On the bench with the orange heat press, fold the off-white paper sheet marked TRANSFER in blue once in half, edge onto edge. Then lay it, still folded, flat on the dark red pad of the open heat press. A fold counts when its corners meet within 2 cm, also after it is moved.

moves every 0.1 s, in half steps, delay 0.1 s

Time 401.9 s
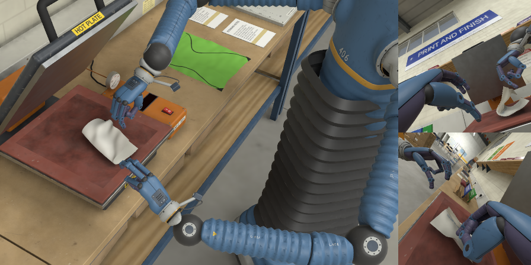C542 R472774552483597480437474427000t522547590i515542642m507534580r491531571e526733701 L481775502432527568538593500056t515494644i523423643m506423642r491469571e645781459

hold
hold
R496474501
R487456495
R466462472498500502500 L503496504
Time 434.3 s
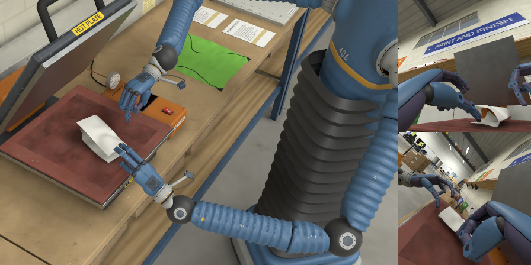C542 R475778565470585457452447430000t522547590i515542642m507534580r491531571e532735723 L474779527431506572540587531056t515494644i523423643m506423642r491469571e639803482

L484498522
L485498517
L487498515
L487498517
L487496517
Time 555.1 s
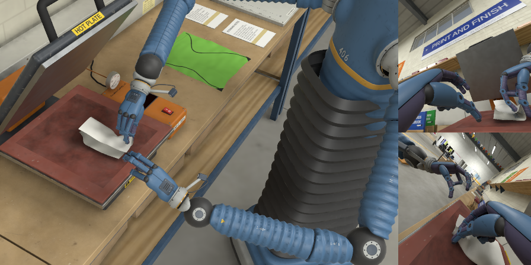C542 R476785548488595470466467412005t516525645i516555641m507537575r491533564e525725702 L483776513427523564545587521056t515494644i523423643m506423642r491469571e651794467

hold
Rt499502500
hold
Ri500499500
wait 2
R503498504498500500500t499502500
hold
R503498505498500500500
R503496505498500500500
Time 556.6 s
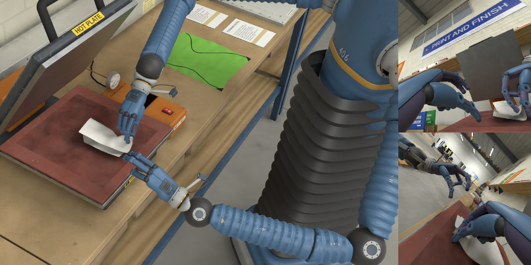C542 R477786549488594467467465412003t516527645i516553641m506536574r491533564e525727704 L483776513427523564545587521056t515494644i523423643m506423642r491469571e651794467

hold
hold
hold
hold
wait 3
R500492498508500498500m501499499
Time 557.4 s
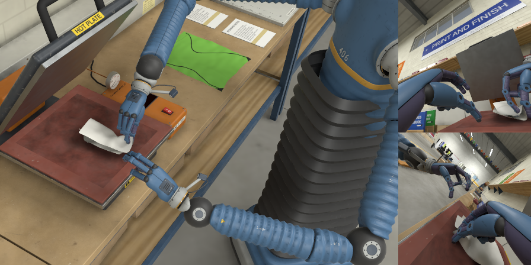C542 R477786549488593467467464413003t516527645i516553641m506536574r491533564e525727704 L483776513427523564545587521056t515494644i523423643m506423642r491469571e651794467

R499490494515500495500t498500499i499502500m500499501r500499502
R498486492519500494500t498495499i499507501m500500503r500499505
R499488496517500494500t498497499i499506501r500499506
R499482496515500495500t499495500i500508501m500500503
R501478496515500495500t499498500i500502500
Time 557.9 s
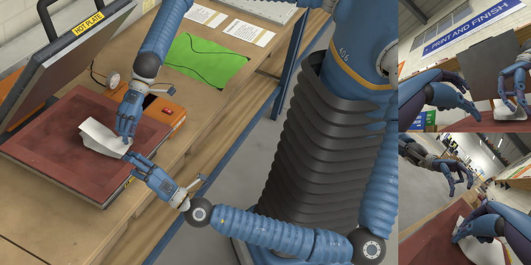C542 R476784548492597479465478409009t516524644i515559642m506536576r491532569e523720696 L483776513427523564545587521056t515494644i523423643m506423642r491469571e651794467

R500472498513500495500t499495500i500504500e496472470
R502470500509500496500t499498500i500501500m500500502e497476476
R502468500508500498500t499495500i500505500e498480480
R500470500508500498500t499496500i500504500m501500502e498482480
R500482502m501499502
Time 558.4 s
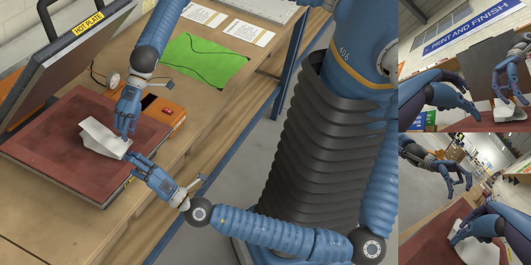C542 R476777547495599489465488407017t516518645i515565642m506536578r491532570e522712691 L483775513427523564545587521056t515494644i523423643m506423642r491469571e652794467

hold
hold
Rt498499500m500500502
hold
hold
R500506502t498500500m500500502
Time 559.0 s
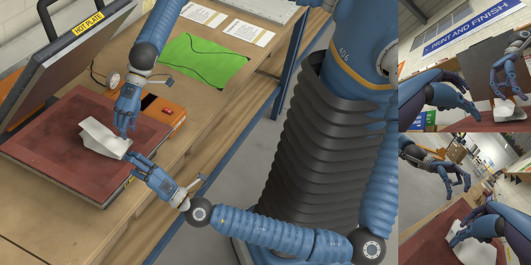C542 R476776547496599490465490407020t517516645i515567642m506534579r491532570e522712691 L483776513427523564545587521056t515494644i523423643m506423642r491469571e652794467

R496516501498500500500t498501500i500499500
R496520501t498503500i500497499m500500501r500500499
R496518501496500501500t499500500i500499500m500500502r500499500
R498518502t499501500i500499500
R499516504496500503500t499503500i500497500m501500499r500500498
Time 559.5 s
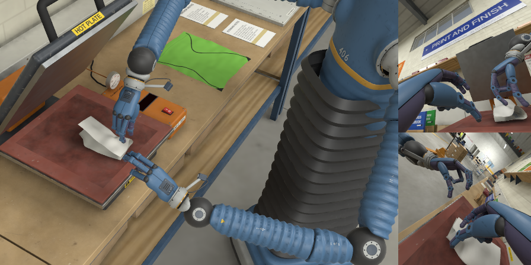C542 R475781547496599489465488407018t516517645i515565642m506534579r491531570e522715691 L483776513427523564545587521056t515494644i523423643m506423642r491469571e651794467

R499510504495500503500t499502500i500498501m501500501r500500501
R501508504493500504500t498503500i500497499m501500500r500501500
R501506506489500504500t498500499i500500501m500499502r500500502
R504506507485500505500t498504500i500497500
R504504511481500506500t498504500i500496501
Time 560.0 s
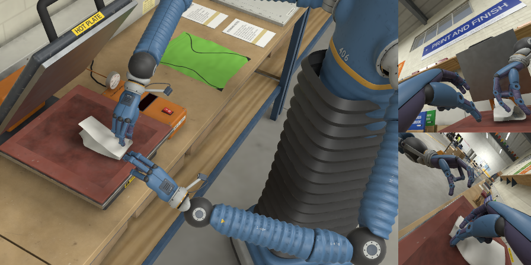C542 R474785547493598482465481408015t517518644i515563642m506535579r491532570e523720695 L483776513427523564545587521056t515494644i523423643m506423642r491469571e651794467

R505502513475500509500t498506500i500494500
R505500513477500509500t498509500i500494500
R504500509483500506500t499504500i500494500
R504500507487500505500t499504499i500494499e505518515
R503500505487500505500t499503499i500495499e502506510
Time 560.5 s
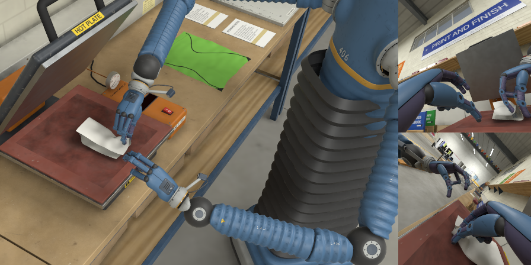C542 R474786548487593466467464413005t516525645i515556643m506535579r491531571e525727703 L483776513427523564545587520056t515494644i523423643m506423642r491469571e652794467

R503500505487500505500
R504500507490500502500t499505500e501504506
R504498507494500501500t498505499e500498502
Rt499502500
Rt499505500i501495498m500499500r500500498
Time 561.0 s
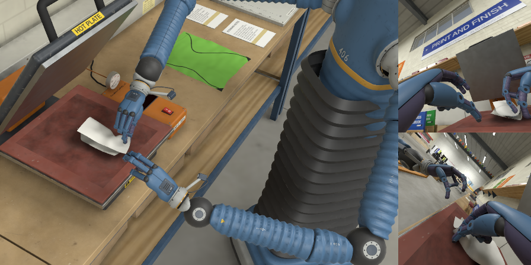C542 R475786549484589458468455417000t516529644i515552642m506535579r491531571e526728707 L483775513427523564545587521056t515494644i523423643m506423642r491469571e651794467

Rt499509500i501491497m500500496r500500496
Rt499511499i501490496
Rm500500496r500500496
Rt499510499m500500496r500501496
Ri501492497
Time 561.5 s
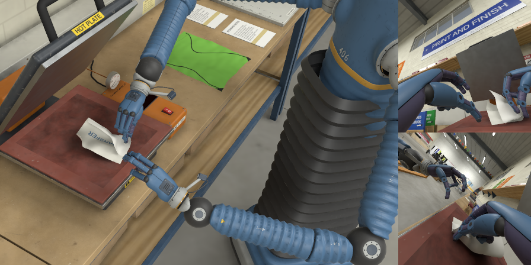C542 R475786549484589458468455417000t516531644i516548641m506536577r491531567e526728707 L483776513427523564545587521056t515494644i523423643m506423642r491469571e651794467

Rm501500496r500501497
Rr500501497
Rr500501497
Rm500500496r500501497
Rt499509500i500493498r500501497
Rt499508500r500501498
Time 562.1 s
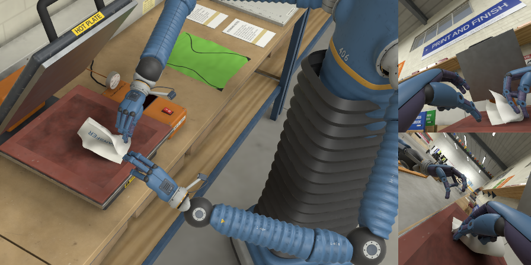C542 R475786549484589458468455417000t516532644i516548641m506536575r491534560e526728707 L483776513427523564545587521056t515494644i523423643m506423642r491469571e651794467

Rr500502498
Ri501494498m501500496
Rt499506499i501495498r500501500
Rt499505499i501496498r500499502
Rt499504500i501497499m500500496
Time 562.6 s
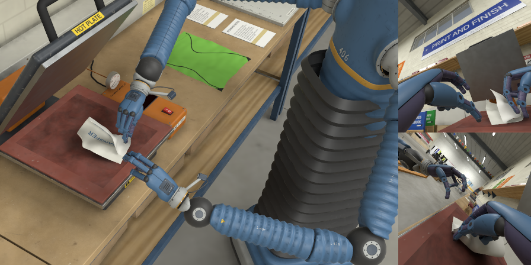C542 R475786549484589458468455417000t516531644i515548641m507537574r491535558e526728707 L483776513427523564545587521056t515494644i523423643m506423642r491469571e651794467

Rt499504500r500499503
Rt499503500i500498500m500499497r500499503
Rt499502500m500498499r500498504
Rm500498500r500499504
Rm500499501r500499503
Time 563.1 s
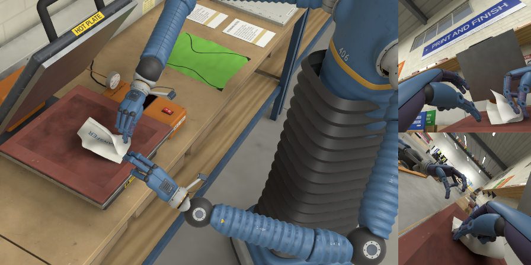C542 R475786549484589458468455417000t516531644i515548642m506536574r491533563e526728707 L483776513427523564545587521056t515494644i523423643m506423642r491469571e651794467

Rt499502500i500499500m501499501r500499502
Rm501499502r500499502
Rt499501500
Ri500499499m500499502r500500502
hold
